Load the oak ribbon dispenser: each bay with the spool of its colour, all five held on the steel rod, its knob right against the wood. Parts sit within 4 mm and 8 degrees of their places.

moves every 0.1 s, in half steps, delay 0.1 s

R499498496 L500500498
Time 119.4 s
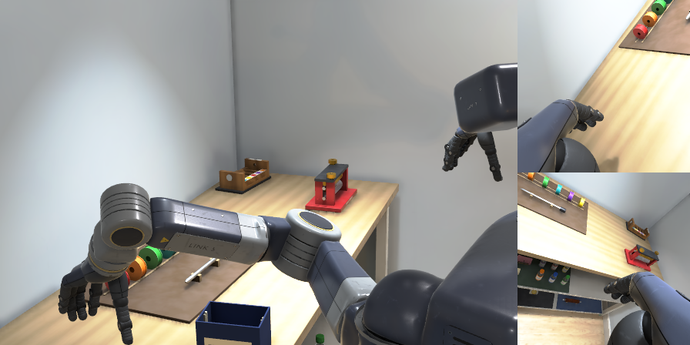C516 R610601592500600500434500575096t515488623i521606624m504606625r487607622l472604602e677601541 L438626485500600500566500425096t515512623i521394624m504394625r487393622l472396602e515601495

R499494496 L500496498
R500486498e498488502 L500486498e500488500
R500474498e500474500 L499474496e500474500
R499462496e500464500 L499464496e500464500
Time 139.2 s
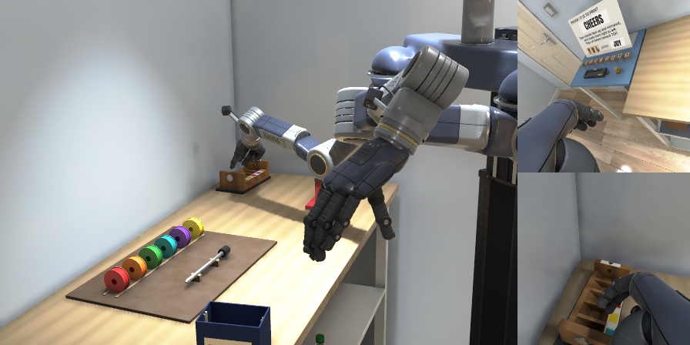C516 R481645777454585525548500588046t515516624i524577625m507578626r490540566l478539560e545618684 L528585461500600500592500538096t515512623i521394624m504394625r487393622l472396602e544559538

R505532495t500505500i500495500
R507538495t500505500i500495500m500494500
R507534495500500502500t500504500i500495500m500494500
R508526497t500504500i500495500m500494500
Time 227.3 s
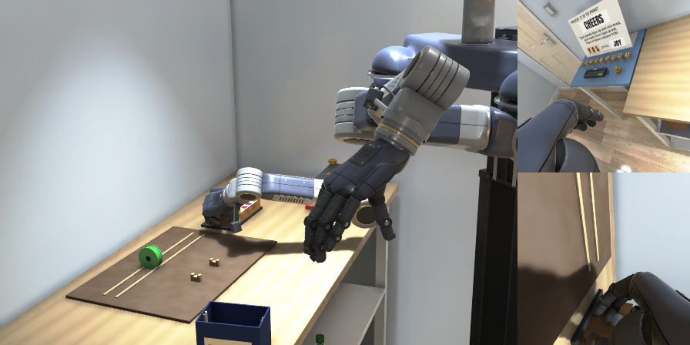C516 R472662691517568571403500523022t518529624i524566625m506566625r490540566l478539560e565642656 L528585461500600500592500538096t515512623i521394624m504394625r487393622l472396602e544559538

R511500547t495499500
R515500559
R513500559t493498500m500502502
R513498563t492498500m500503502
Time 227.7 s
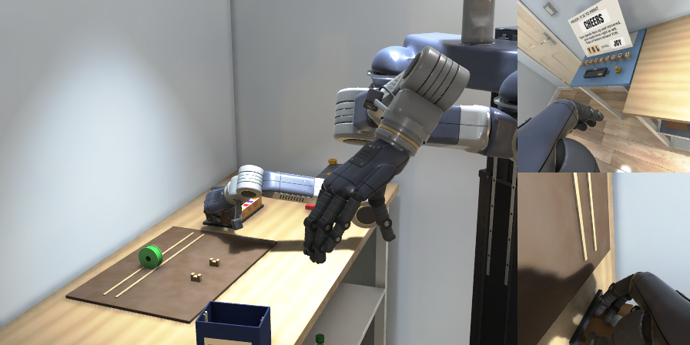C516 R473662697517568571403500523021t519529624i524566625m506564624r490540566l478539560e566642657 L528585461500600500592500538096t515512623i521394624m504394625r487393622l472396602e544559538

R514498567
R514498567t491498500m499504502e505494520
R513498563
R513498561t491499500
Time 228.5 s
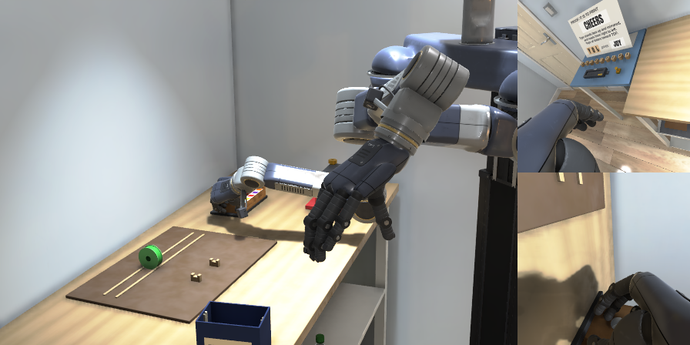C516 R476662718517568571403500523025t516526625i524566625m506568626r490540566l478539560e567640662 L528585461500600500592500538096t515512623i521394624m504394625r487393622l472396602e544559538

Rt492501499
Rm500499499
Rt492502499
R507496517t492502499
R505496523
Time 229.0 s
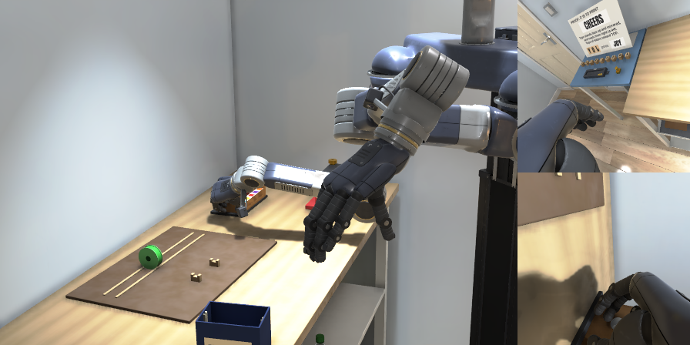C516 R476662718517569571403500523024t516527625i524566625m506566625r490540566l478539560e567640662 L528585461500600500592500538096t515512623i521394624m504394625r487393622l472396602e544559538

R507498535
R510500543t491500499
R514500557
R513498559t491498499
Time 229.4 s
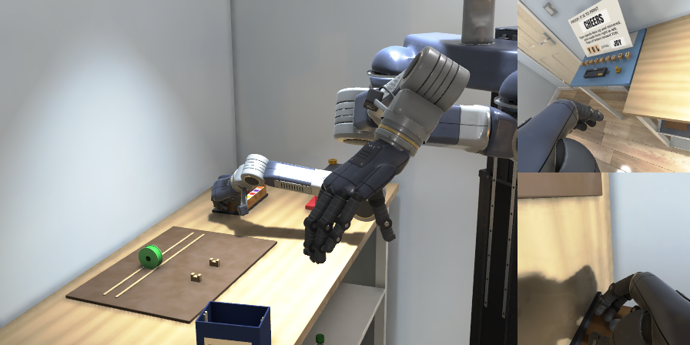C516 R476662723517568571403500523021t515530624i524566625m506566625r490540566l478539560e567640663 L528585461500600500592500538096t515512623i521394624m504394625r487393622l472396602e544559538

R516496566
R517496574t491496500
R517498578t491494501
R514498571e501484534
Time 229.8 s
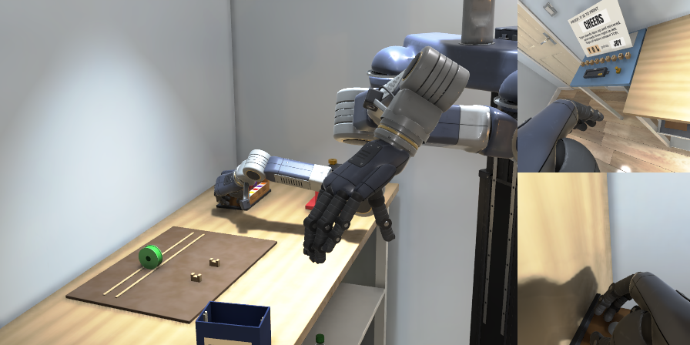C516 R478662735517568571403500523021t514530623i524566625m506566625r490540566l478539560e567638667 L528585461500600500592500538096t515512623i521394624m504394625r487393622l472396602e544559538

R514496567t493496500
R513498565t493496500
R513498563
R515498564t494498500
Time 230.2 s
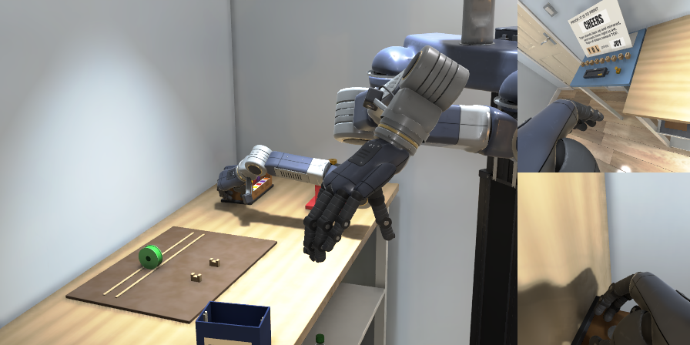C516 R479662748517568571403500524024t513526624i524566625m506566625r490540566l478539560e566635674 L528585461500600500592500538096t515512623i521394624m504394625r487393622l472396602e544559538

R514498567t495499500
R513498565t495500500
R513498561
R512498555t496501500
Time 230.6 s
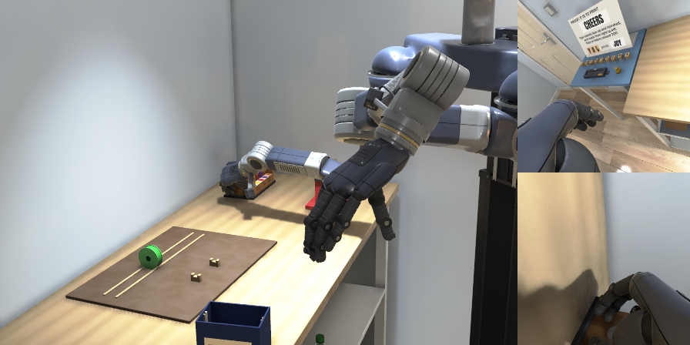C516 R481662760517568571403500524025t513526625i524566625m506566625r490540566l478539560e564631679 L528585461500600500592500538096t515512623i521394624m504394625r487393622l472396602e544559538

R513500549
R512500541t496501500
R511500533
R508500527
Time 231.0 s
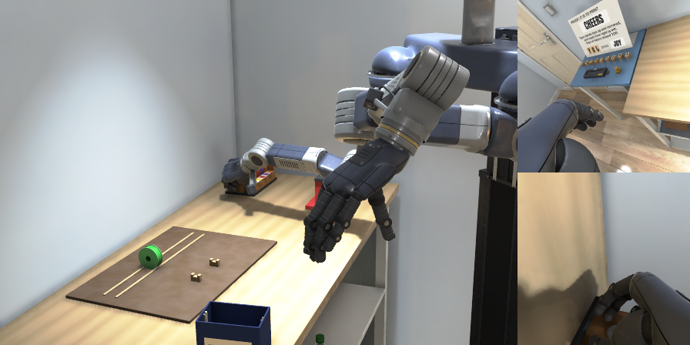C516 R482662767517568571403500524023t514527625i524566625m506566625r490540566l478539560e563627683 L528585461500600500592500538096t515512623i521394624m504394625r487393622l472396602e544559538

Rt496500500
hold
Rt496500499
hold
Rt497497499i500504500m500504500
R502494498t497487500i500512500m500512500
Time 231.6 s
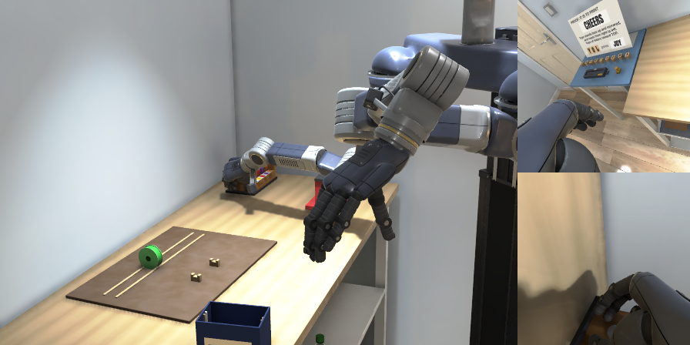C516 R482662769517568571403500524023t514528624i524566625m506566625r490540566l478539560e562626684 L528585461500600500592500538096t515512623i521394624m504394625r487393622l472396602e544559538

R495486482500500500500t497475499i500520500m500520500
R489474463t498469498i500520500m500520500
R487460451t501482499
R495438454496504503500t503496501e502500500
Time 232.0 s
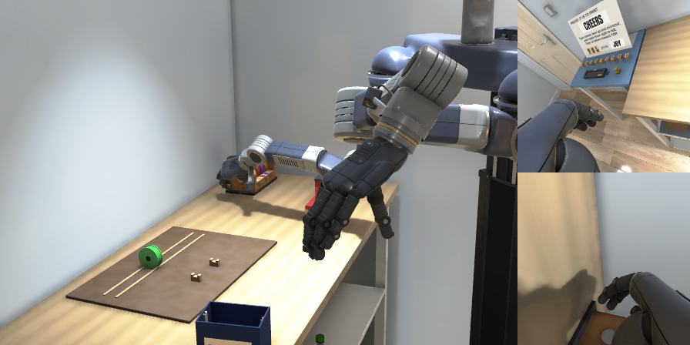C516 R480658764517568571403500524071t512501623i524587626m506587625r490540566l478539560e563627683 L528585462500600500592500538096t515512623i521394624m504394625r487393622l472396602e544559538

R507420463490508503500t503504502
R517412475482512505500t502505501
R522412483479516507500
R520414487479518507500
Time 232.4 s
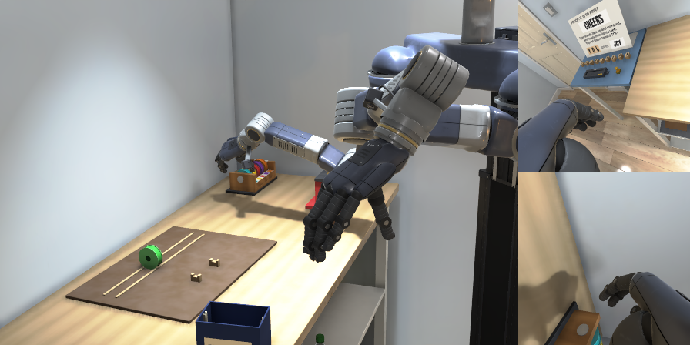C516 R482641757520575563405499530072t515503625i524590626m506590625r490540566l478539560e563626684 L528585461500600500592500538096t515512623i521394624m504394625r487393622l472396602e544559538

R519422489481516507500
R517436489484510504500
R515452490490506503500
R509472495
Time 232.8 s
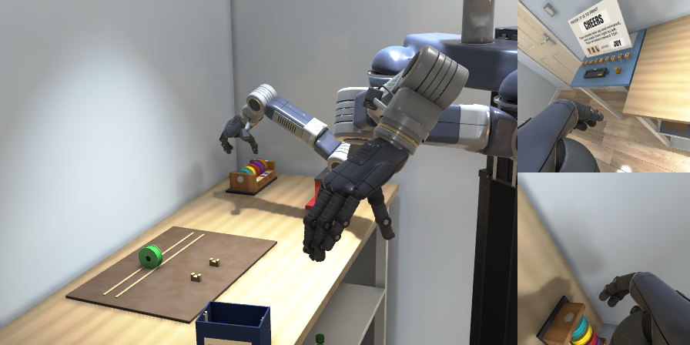C516 R485627754522583551408500539071t515504624i524590626m506590625r490540566l478539560e559621689 L528585461500600500592500538096t515512623i521394624m504394625r487393622l472396602e544559538

hold
hold
hold
hold
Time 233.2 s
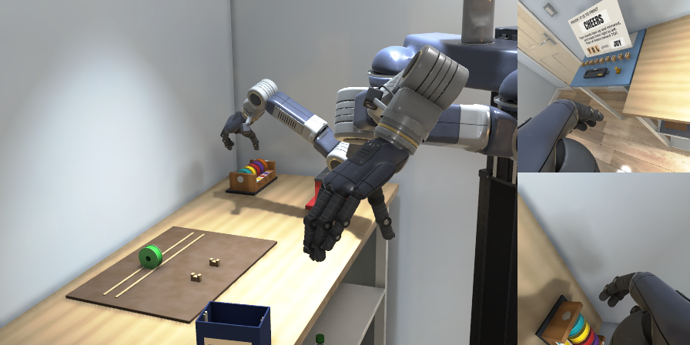C516 R486625754522584550408500540071t515504624i524590626m506590625r490540566l478539560e558620689 L528585461500600500592500538096t515512623i521394624m504394625r487393622l472396602e544559538

hold
hold
hold
hold
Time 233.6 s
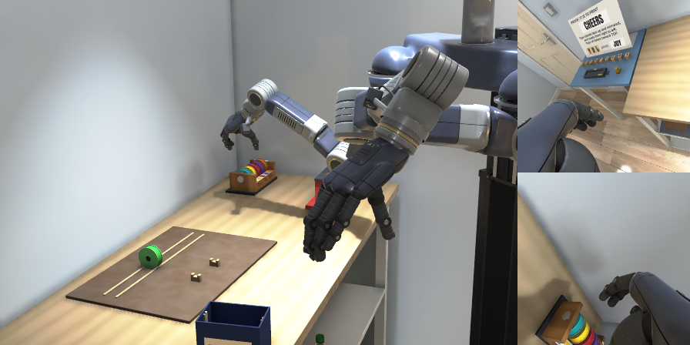C516 R486625754522584550408500540071t515504624i524590626m506590625r490540566l478539560e558620689 L528585461500600500592500538096t515512623i521394624m504394625r487393622l472396602e544559538

hold
hold
hold
hold
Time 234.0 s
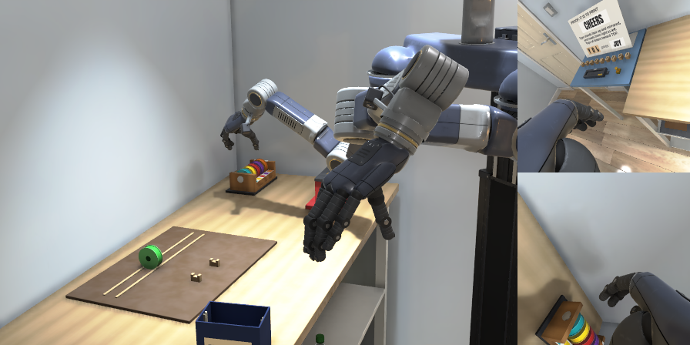C516 R486625754522584550408500540071t515504624i524590626m506590625r490540566l478539560e558620689 L528585461500600500592500538096t515512623i521394624m504394625r487393622l472396602e544559538

done
